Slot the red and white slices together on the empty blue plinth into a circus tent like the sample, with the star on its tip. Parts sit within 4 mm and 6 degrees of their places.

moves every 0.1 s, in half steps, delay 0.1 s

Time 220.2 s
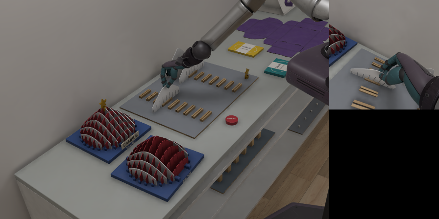C535 R487724620473596494424483563000t515538624i524551625m506552626r490541562l479540556e589619612

R503472500
R503476497
hold
hold
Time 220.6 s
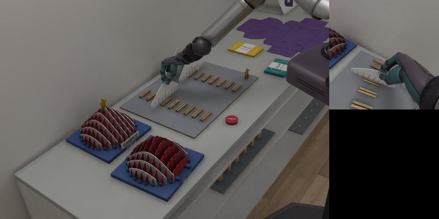C535 R487719620473596494424483563000t515538624i524551625m506552626r490541561l479540555e590616612

R503496500
hold
hold
R503488500
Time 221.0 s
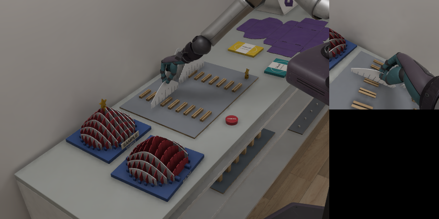C535 R487719620473596494424483563000t515538624i524551625m506552626r490541561l479540555e590615611

R503476500
R503452497500502500500
R503432490500504500500
R502418473498512499500e494424474
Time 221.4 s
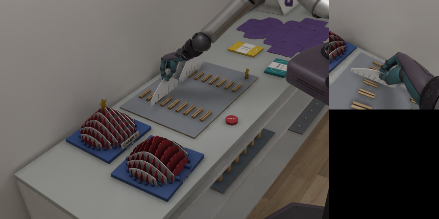C535 R487715620473596494424483563000t515538624i524551625m506552626r490541561l479540555e590611611

R503418453498520499500e487422466
R503426432496530499500
R503440416496538499500
R503454408496542499500t501505499r500500499
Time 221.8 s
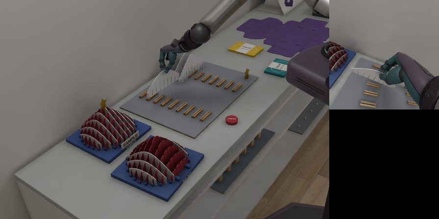C535 R487700612473596496433484573000t515538624i524551625m506552626r490541561l479540555e588598606

R502466402497544497500
R502474399497546497500
R502480399497546497500e442500445
R503486398497546497500
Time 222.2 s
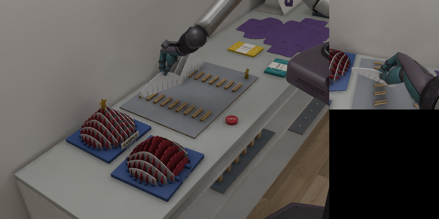C535 R487695598473596500452486586000t515538625i524551625m506552626r490541560l479540555e581592596

R503490400497546497500
R502490399497548497500
R502492399497548497500
R503490398496546499500
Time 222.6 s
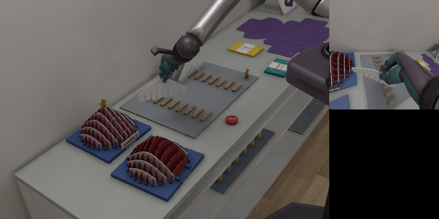C535 R487693581475597505477488597000t516538625i524551625m506552626r490541560l479540555e571593587

R503492398497546500500
R503490400498546499500
R502490399497546497500
R501492401497546497500
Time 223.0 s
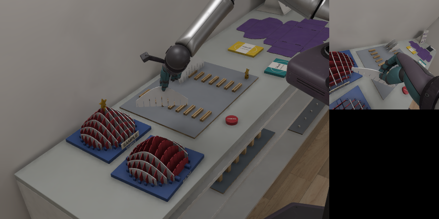C535 R487692563477597510505490599000t516538625i524551625m506552626r490541560l479540555e561597574

R501494401496546499500
R503496400496546499500
R502498402496546499500
R502504405497544497500
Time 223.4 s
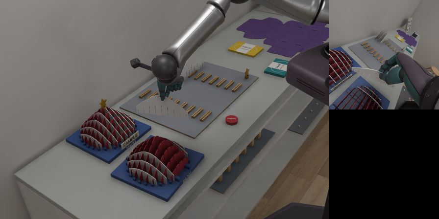C535 R487691544482597514535493593000t516538625i524551625m506552626r490541560l479540555e553604561

R503512410497540497500
R502522423498534499500
R504528440499528502500t502506498
R503530463499518502500
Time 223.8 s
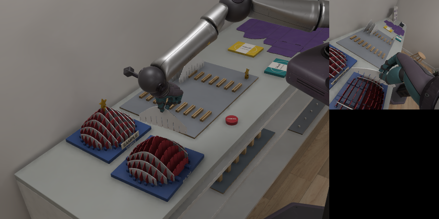C535 R487693530487598517556493583000t516538625i524551625m506552626r490541560l479540555e548613546

R504524480499510502500
R502516491
R503506497
hold
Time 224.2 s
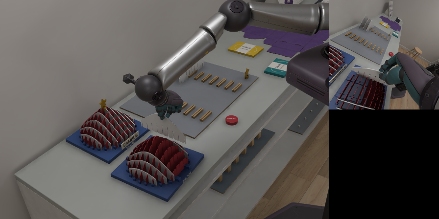C535 R487697526487598517561494579000t516538625i524551625m506552626r490541560l479540555e547618541

hold
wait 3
R506500500503494500500
R506504500504488501500
R506506500504488501500
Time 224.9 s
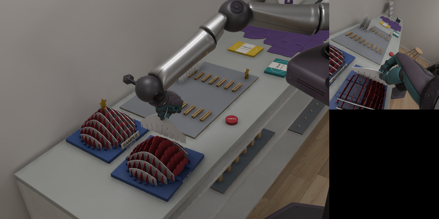C535 R488698526487598517560494580000t516538625i524551625m506552626r490541560l479540555e547618541

R503506500
R503508500
R504514498
R504518498
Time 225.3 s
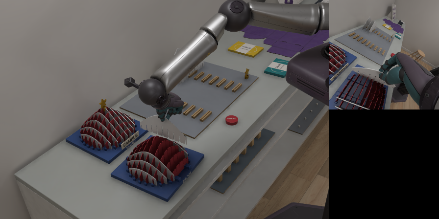C535 R488699526486597518556493582000t516538625i524551625m506552626r490541560l479540555e547618541

R504520498
R503524500
R501528498
R501532498
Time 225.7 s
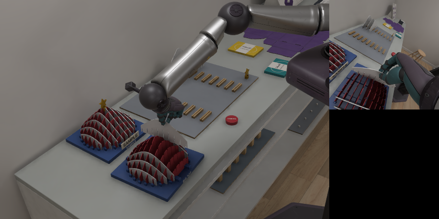C535 R488703526486597518556493582000t516538625i524551625m506552626r490541560l479540555e547621541

R503534497
R503534500t500505498
R503534500
R504534501
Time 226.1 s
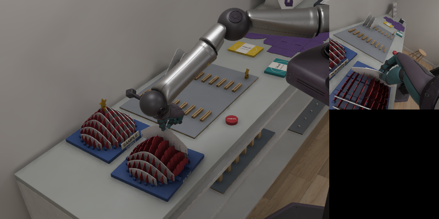C535 R488709526486597518556493582000t516538624i524551625m506552626r490541560l479540555e546625539

R503534500
R504534501
R503534503
R504534501
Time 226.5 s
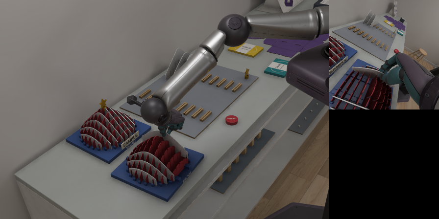C535 R488716526486597518556493582000t516538624i524551625m506552626r490541560l479540555e546629538

R503532500
R503520500
R503510500
hold
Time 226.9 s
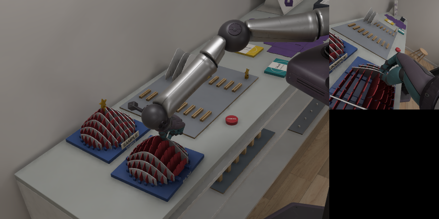C535 R488721526486597518556493582000t516538624i524551625m506552626r490541560l479540555e546633536

hold
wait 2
Rt500503500i500499500m500499500
Rt500499500i500499500m500499500
Rt500498500i500502500m500502500
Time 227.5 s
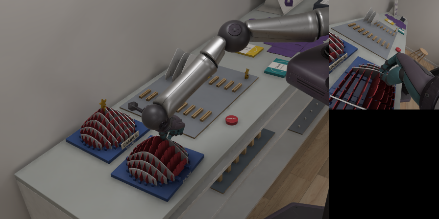C535 R488721526486597518556493582000t516538624i524552625m506552626r490541560l479540555e546633536

Rt500496499i501506500m500505499
Rt500492500i501513501m500511500r500500501l500500501
Rt500495500i500510500m500509500r500499503l500500502
Rt500498500i499505499r500499504
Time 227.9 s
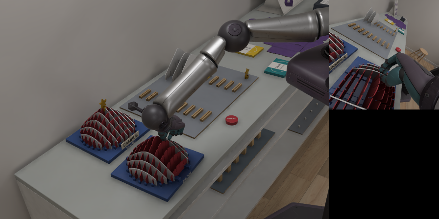C535 R488721526486597518556493582010t515533624i525558626m506557625r490541561l478540555e546633536

Rr500499503l500500502
Rr500500502
Rr500500502
R503496500l501499502
hold
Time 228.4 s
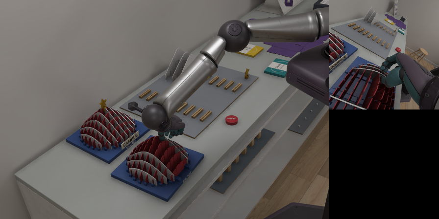C535 R488721526486597518556493582017t515531624i524563625m506563625r490540565l478540558e546633536

R503490500l500499501
R503482500
R504464501
R505444504
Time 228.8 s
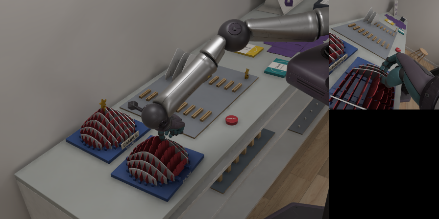C535 R487720526486597518556493582017t515531624i524563625m506563625r491540566l478539560e546632537

R507428514501496498500
R508420531501492496500
R513426556504484493500
R518438581503476490500
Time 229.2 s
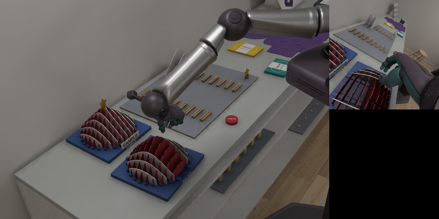C535 R488709528486597518554492584017t515531624i524563625m506563625r491540566l478539559e546624541

R521456605505470488500
R524472620505466485500
R526488627506464484500
R527498628507464482500
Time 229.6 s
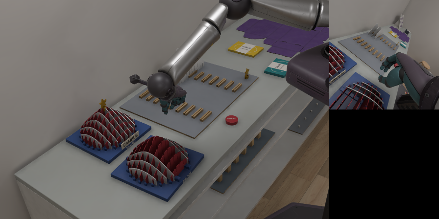C535 R490701542489598518542488590017t515531624i524563625m506563625r491540566l478539559e550613556

R527504628506464484500
R526506630506462484500
R526508630506462484500
R526508630506462484500e544478575
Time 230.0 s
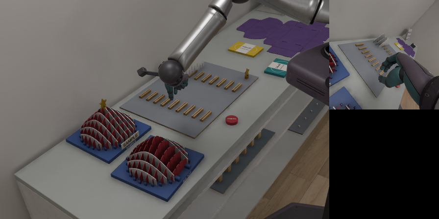C535 R495701564495598520520482596017t515531624i524563625m506563625r491540566l478539559e556606570

R527508628506464484500
R527508628506464484500
R527508628506462484500
R527508628506462484500
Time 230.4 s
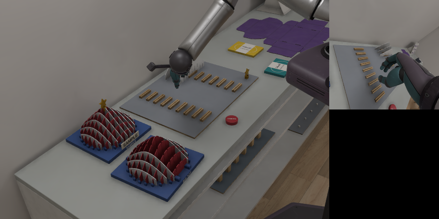C535 R499703590500597523493477597017t515531624i524563625m506563625r491540566l478539559e564602582

R527506631506462484500
R527508631506462487500
R527508631506462487500
R527508628506462484500
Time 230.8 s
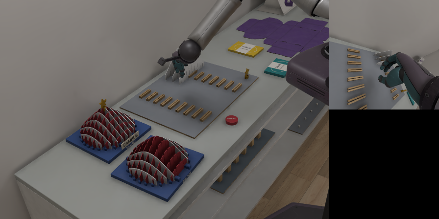C535 R503705613504596526469476592017t515531624i524563625m506563625r491540566l478539559e573598592

R527508628506462484500
R527508628506462484500
R527508628506464487500e549510544
R527508628506464487500
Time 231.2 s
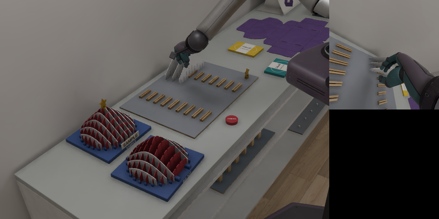C535 R508707635507595531446478581017t515531624i524563625m506563625r491540566l478539559e581597600

R527510626506464487500
R527512623505464485500
R524514610505468488500
R520514593503472490500
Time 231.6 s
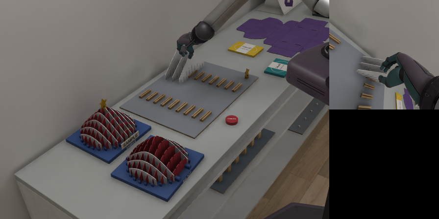C535 R512709658509593536428481567017t515531624i524563625m506563625r491540566l478539559e588600606

R516512571504480493500
R511512546504486495500
R506510524501492498500
hold
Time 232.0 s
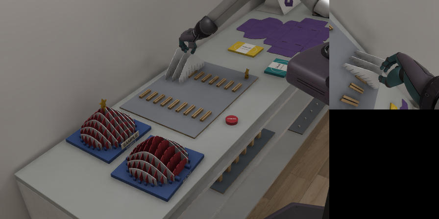C535 R515711671509592539419484556017t515531624i524563625m506563625r491540566l478539559e590604609

hold
hold
hold
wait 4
R503510500
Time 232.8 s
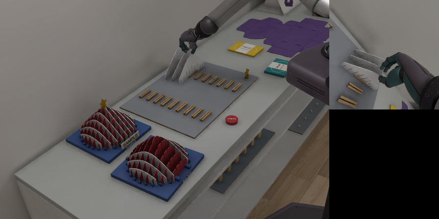C535 R515712673508592539418484555017t515531624i524563625m506563625r491540566l478539559e590605609

R502524501501500498500
R502532501e499536510
R503532500e502534510
R506526500e502530510
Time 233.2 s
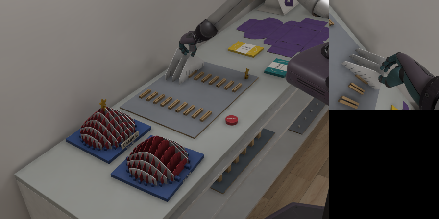C535 R514716673509592539418485555017t515531624i524563625m506563625r491540566l478539559e589608610

R507520498e500522506
R504512495e500514503
Re499508502
hold
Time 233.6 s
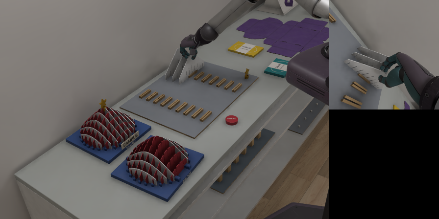C535 R515720673509591539418485555017t515531624i524563625m506563625r491540566l478539559e590612611

Rt500504500i500497501m500495500
hold
Rt500504500i500496500m500494500
Rt499504501i500494500m500494500
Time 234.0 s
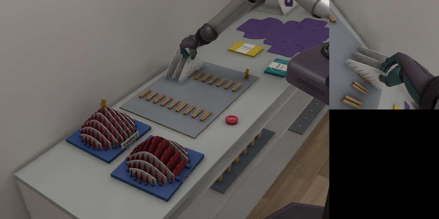C535 R515720673509591539418485555010t516534624i524560626m506558626r491540566l478539559e590612611

Rt499504500i500494500m500494500
Rt500505500i500494500m500495500
Rt500506500i500494500
R503490500t500503499i500498499m500498499
